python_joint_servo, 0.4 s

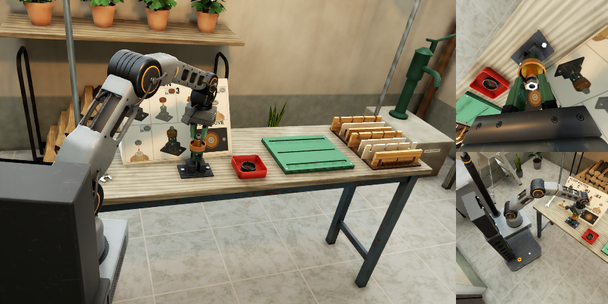R joints 31 38 76 0 65 -16, 527 -278 158, 0 0 -100, 26 97 0, 25. Torso joints 467. Base. Camera -586 -261 778, 85 -10 -52, -4 -99 12
arm.servo_j([0.538, 0.670, 1.333, 0.001, 1.140, -0.273])
arm.gripper.move(0.025)
torso.move(0.467)
base.move(0.000, 0.000, 0.000)

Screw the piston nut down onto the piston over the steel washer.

arm.servo_j([0.536, 0.670, 1.331, 0.001, 1.141, -1.146])
arm.gripper.move(0.011)
